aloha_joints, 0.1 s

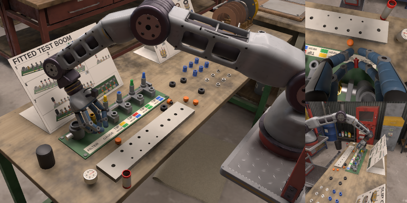R joints -21 72 57 7 86 -84, 772 241 870, -57 -10 -82, -21 98 3, 7, tips 18 -11 146, 18 11 147, -18 12 147, -18 -12 147. Torso joints 504. Base. Camera 162 734 1576, 48 -63 -61, -78 -63 3
[-0.370, 1.253, 0.993, 0.114, 1.502, -1.467, 0.05, 0.018, -0.011, 0.146, 0.018, 0.011, 0.147, -0.018, 0.012, 0.147, -0.018, -0.012, 0.147, 0.504, 0.000, 0.000, 0.000]

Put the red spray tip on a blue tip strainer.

[-0.343, 1.112, 1.215, 0.102, 1.265, -1.511, 0.05, 0.018, -0.011, 0.146, 0.018, 0.012, 0.147, -0.018, 0.009, 0.146, -0.018, -0.009, 0.146, 0.504, 0.000, 0.000, 0.000]
